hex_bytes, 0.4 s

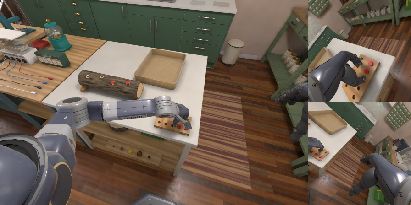R 349 305 207, 0 100 0, 27 0 96, 96, tips 15 -12 123, 21 106 124, 4 106 125, -13 107 122, -28 104 102. L 125 601 377, 0 100 0, -74 0 -67, 35, tips 15 -22 124, 23 -72 125, 7 -72 125, -10 -41 66, -21 -39 59. Camera 669, 0 77 64, 100 0 0

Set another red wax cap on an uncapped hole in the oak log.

80080080080080080000080080080080080080080080080080080080080080080083D7EC8337F37FE7FCA13800800800800800800800800800800800800800800800
